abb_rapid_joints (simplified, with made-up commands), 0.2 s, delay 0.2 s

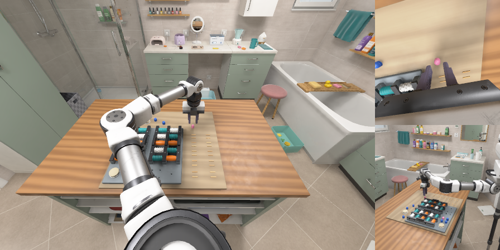R joints -29 93 92 84 86 88 134, 808 -133 61, 0 0 -100, -16 -99 1, 29. Torso joints 643. Base. Camera 251 -13 588, 71 -11 -70, -16 -99 0
MoveAbsJ [-28.7,93.3,92.0,83.6,86.3,88.2,134.3], v10, fine, tool0;
g_MoveTo 28.7;
Set_torso [643.0];
Set_base [0.0,0.0,0.0];

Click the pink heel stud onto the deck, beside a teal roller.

MoveAbsJ [-28.8,92.2,92.9,83.8,87.3,87.1,134.2], v30, fine, tool0;
